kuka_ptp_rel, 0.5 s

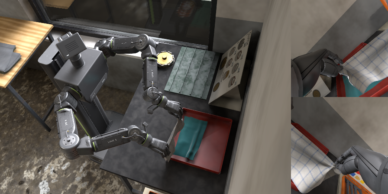R joints 107 50 -110 96 52 -46 64, 660 -227 178, 31 2 -95, 95 5 32, 0, tips 11 39 102, 19 44 106, 1 45 105, -10 39 103, -24 40 92. L joints 112 8 -116 84 55 -64 95, 646 -24 179, 32 2 -95, -95 -5 -32, 0, tips 14 -43 101, 21 -50 105, 3 -40 106, -11 -38 102, -23 -40 92. Torso joints 636. Base. Camera 949 -679 1422, -35 47 -81, 90 42 -14

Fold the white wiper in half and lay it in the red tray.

R: PTP_REL {A1 -0.41, A2 -0.81, A3 -0.09, A4 -1.30, A5 0.41, A6 0.46, A7 -0.40}
L: PTP_REL {A1 -0.57, A2 -0.19, A3 -0.11, A4 -1.20, A5 0.15, A6 0.68, A7 -0.67}
SET_base({forward 19.0, left 2.1, turn_left 0.00})
